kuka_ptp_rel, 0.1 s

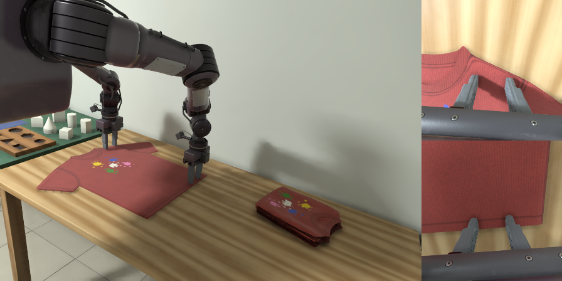R joints 80 16 -126 52 -53 14 44, 581 -194 21, 0 0 -100, 100 0 0, 41. L joints 80 22 -125 52 -52 14 38, 582 244 21, 0 0 -100, 100 0 0, 41. Torso joints 810. Base. Camera -310 -693 581, 83 42 -37, 49 -86 12

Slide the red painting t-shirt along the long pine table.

R: PTP_REL {A1 -0.21, A2 -0.11, A3 -0.04, A4 -0.30, A5 0.12, A6 0.04, A7 -0.09}
L: PTP_REL {A1 -0.07, A2 0.00, A3 0.00, A4 -0.03, A5 0.05, A6 -0.02, A7 -0.01}
